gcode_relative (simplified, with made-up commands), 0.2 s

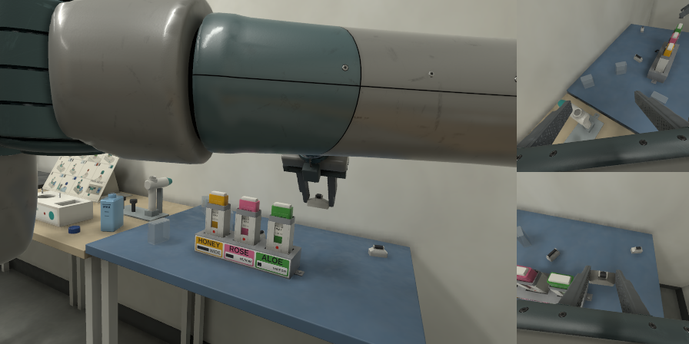R 597 -373 978, 70 -1 -72, -2 -100 0, 50. L 694 285 1036, 44 -63 -65, -82 -57 0, 128. Base. Camera -88 -473 1130, 92 35 -14, 37 -93 7

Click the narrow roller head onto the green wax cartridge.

T1 G91 G1 X-3.0 Y38.8 Z15.3 A0.0 B0.0 C-1.0 S38.2
